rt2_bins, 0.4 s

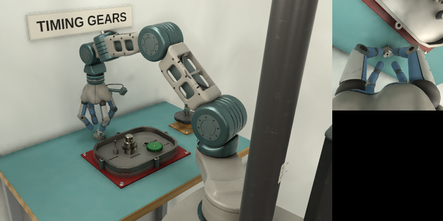R 657 -91 57, 0 0 -100, 25 97 0, 40, tips 0 -29 157, 29 0 157, 0 29 157, -29 0 158. Base. Camera -212 579 616, 58 -70 -42, -76 -65 3

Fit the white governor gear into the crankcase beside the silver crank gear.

0 128 128 110 128 128 128 193 128 128 128 128 128 128 128 128 128 128 128 128 128 128 128
